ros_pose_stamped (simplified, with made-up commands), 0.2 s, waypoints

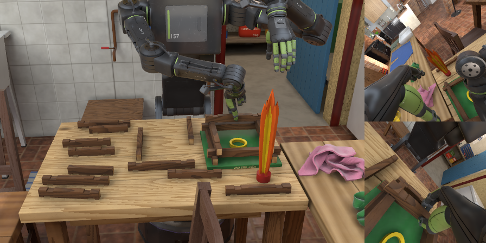R 370 162 94, 0 25 -97, -100 -1 0, 13, tips 15 32 124, 24 60 125, 7 60 125, -10 42 56, -22 42 51. L 455 259 325, 0 0 -100, -100 -2 0, 96, tips 15 12 123, 21 -106 124, 4 -106 125, -13 -107 122, -28 -104 102. Base. Camera 1632 -93 733, -89 4 -46, 5 100 -1
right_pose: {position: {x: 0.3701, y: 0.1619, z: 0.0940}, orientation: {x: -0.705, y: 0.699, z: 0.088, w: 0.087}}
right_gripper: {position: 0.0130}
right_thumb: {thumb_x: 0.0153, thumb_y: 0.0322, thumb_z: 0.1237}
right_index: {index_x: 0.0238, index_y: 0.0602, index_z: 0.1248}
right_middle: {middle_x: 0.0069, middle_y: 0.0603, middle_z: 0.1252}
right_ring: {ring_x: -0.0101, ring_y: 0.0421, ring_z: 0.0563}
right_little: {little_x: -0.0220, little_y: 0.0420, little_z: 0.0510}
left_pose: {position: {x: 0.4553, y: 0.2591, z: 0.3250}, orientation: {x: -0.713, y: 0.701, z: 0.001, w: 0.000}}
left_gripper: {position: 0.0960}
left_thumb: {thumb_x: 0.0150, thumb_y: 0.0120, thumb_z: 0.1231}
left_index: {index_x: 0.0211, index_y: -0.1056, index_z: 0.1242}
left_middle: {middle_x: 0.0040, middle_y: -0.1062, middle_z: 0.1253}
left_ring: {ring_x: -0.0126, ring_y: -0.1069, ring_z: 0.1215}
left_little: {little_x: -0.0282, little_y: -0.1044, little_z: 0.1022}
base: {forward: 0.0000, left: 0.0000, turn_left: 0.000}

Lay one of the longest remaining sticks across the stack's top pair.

right_pose: {position: {x: 0.3698, y: 0.1630, z: 0.0892}, orientation: {x: -0.705, y: 0.699, z: 0.088, w: 0.087}}
right_gripper: {position: 0.0000}
right_thumb: {thumb_x: 0.0171, thumb_y: 0.0475, thumb_z: 0.1192}
right_index: {index_x: 0.0225, index_y: 0.0527, index_z: 0.1222}
right_middle: {middle_x: 0.0056, middle_y: 0.0525, middle_z: 0.1219}
right_ring: {ring_x: -0.0106, ring_y: 0.0416, ring_z: 0.0569}
right_little: {little_x: -0.0216, little_y: 0.0420, little_z: 0.0509}
left_pose: {position: {x: 0.4552, y: 0.2593, z: 0.3250}, orientation: {x: -0.713, y: 0.701, z: 0.001, w: 0.001}}
base: {forward: 0.0001, left: 0.0001, turn_left: 0.000}
